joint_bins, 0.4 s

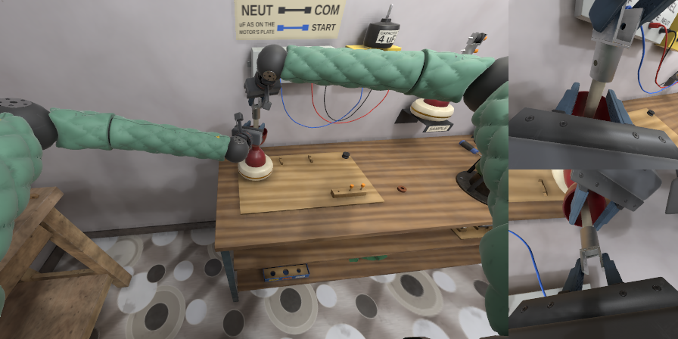R joints 101 41 -94 110 63 -68 62, 858 -88 368, 63 15 -76, -23 97 0, 33. L joints 92 28 -110 110 -12 -58 -71, 862 -88 266, 90 -42 -9, -42 -91 0, 50. Torso joints 700. Base. Head -6 41. Camera 149 -10 666, 74 -7 -67, -10 -99 0

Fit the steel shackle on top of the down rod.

127 125 128 129 120 117 149 52 128 128 128 128 128 128 128 116 128 128 128 128 128 128
